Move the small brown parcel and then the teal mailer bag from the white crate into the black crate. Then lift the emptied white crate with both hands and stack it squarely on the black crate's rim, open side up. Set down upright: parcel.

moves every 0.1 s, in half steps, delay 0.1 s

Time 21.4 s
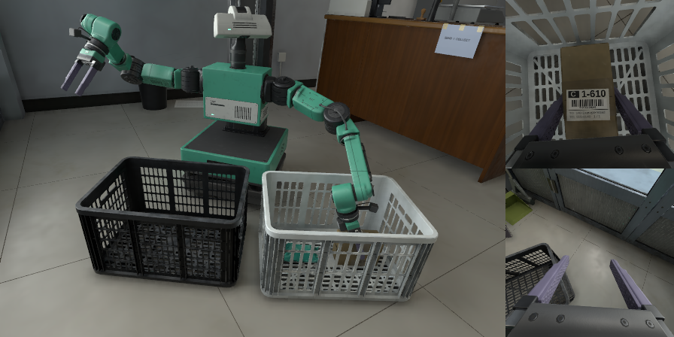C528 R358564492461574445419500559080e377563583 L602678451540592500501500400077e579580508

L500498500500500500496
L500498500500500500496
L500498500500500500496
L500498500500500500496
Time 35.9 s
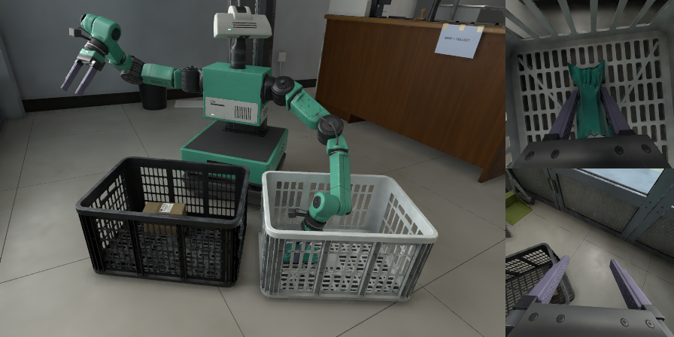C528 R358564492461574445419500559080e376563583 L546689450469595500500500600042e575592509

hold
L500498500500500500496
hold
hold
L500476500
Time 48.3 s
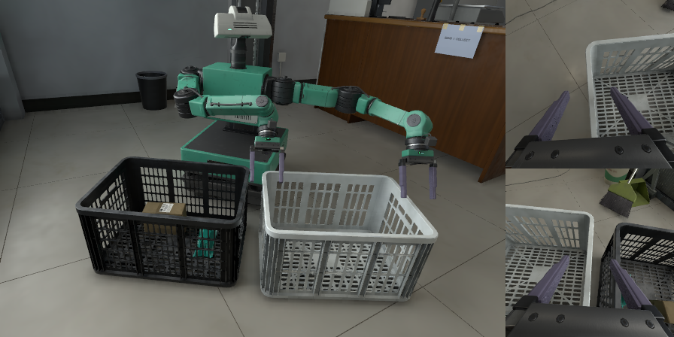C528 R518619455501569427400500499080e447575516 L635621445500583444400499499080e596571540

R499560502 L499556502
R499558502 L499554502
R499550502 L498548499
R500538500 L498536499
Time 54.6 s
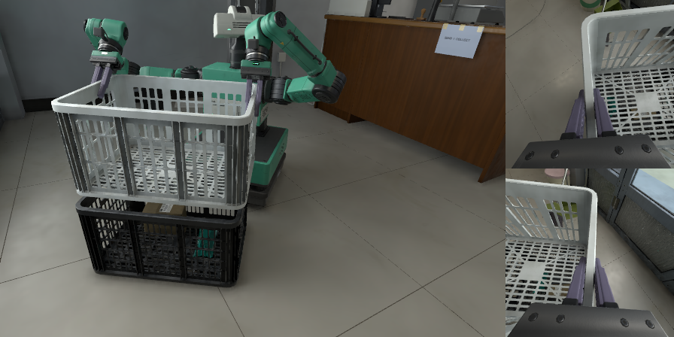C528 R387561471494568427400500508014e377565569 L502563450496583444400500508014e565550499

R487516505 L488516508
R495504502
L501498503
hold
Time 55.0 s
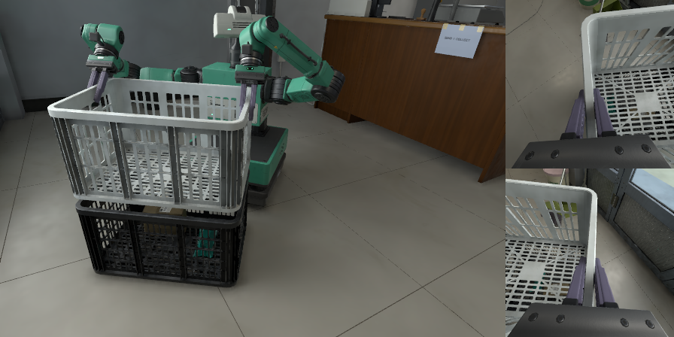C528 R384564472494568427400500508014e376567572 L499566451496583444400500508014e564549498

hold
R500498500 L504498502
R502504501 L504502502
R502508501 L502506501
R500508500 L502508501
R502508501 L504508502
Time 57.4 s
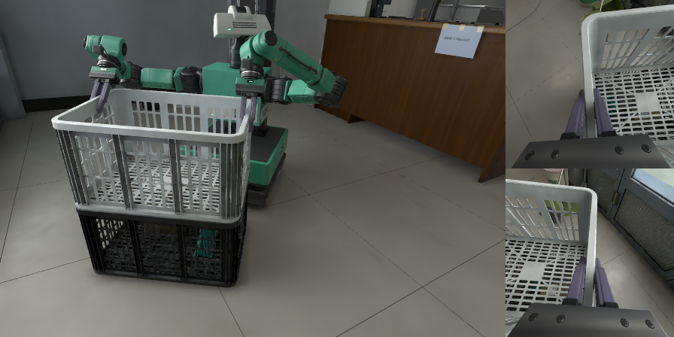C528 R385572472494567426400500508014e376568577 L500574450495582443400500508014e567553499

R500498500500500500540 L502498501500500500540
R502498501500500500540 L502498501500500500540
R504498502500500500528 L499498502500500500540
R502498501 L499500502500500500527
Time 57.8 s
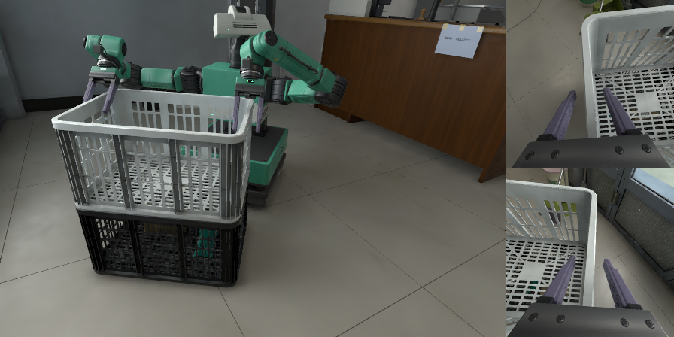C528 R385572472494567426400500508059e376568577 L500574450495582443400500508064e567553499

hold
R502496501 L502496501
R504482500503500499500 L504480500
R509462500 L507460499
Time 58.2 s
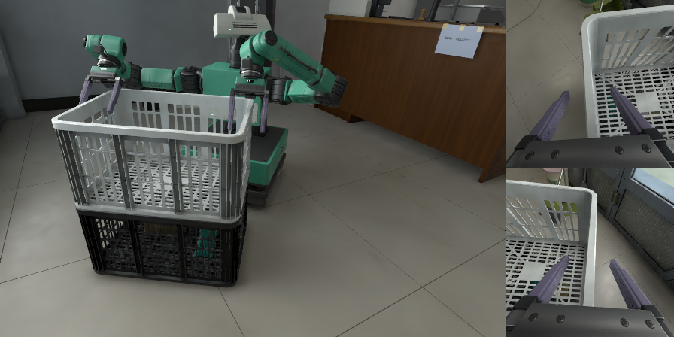C528 R385572472494567426400500508080e376568577 L500574450496582443400500508080e567553499

R522442499 L515442491
R533432500 L521432483
R543434498 L529434476
R547442498 L532440469500500500500
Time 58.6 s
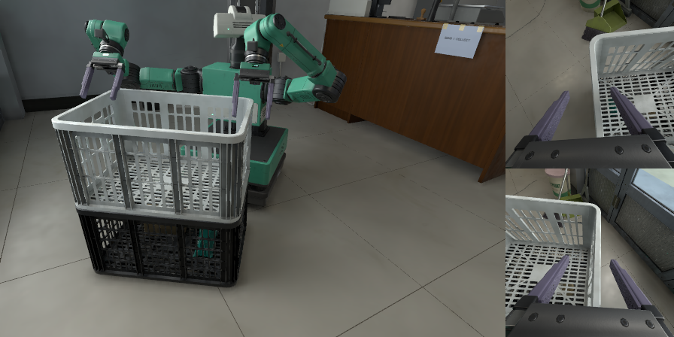C528 R390560472494568427400501508080e377566569 L503562448495582444400500508080e565550499

R549454499 L531454466
R544466500 L528468469
R537478502 L523478473
R527484499 L518484480
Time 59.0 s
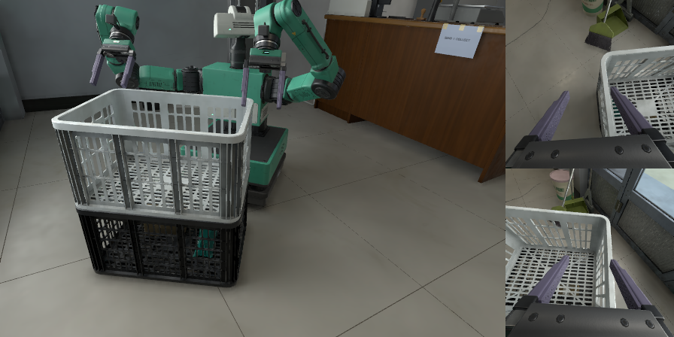C528 R399551471494568427400500509080e379562560 L510553441495583444400500508080e564547499

R515492500 L510492489
hold
hold
hold
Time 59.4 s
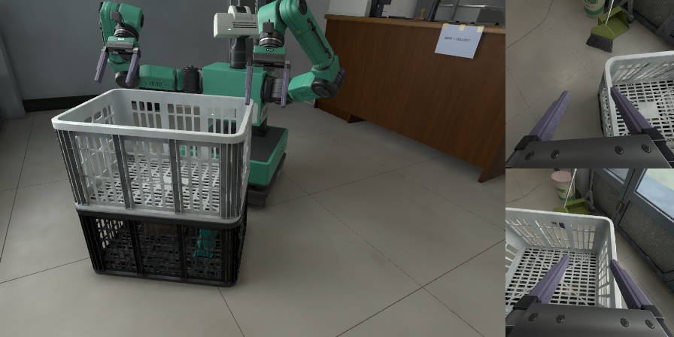C528 R402550471494568427400500509080e380561557 L511552439495583444400500508080e564546500

hold
hold
hold
hold
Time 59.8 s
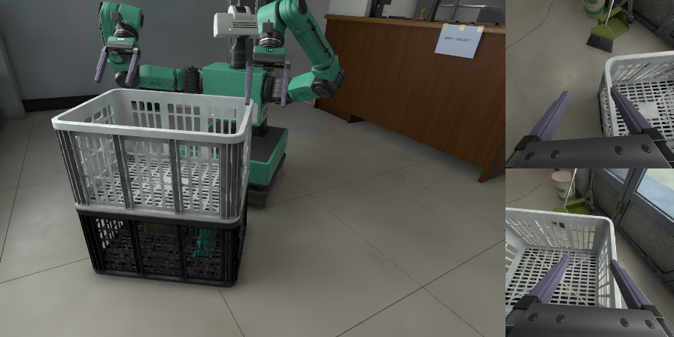C528 R402550471494568427400500508080e380561557 L511552439495582444400500508080e564546500

hold
hold
hold
hold
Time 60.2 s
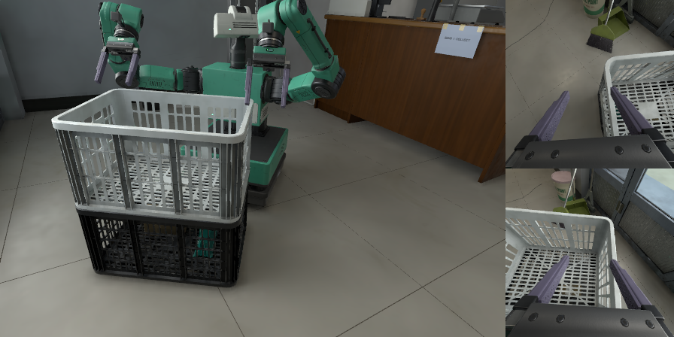C528 R402550471494568427400500508080e380561557 L511552439495582444400500508080e564546500

done
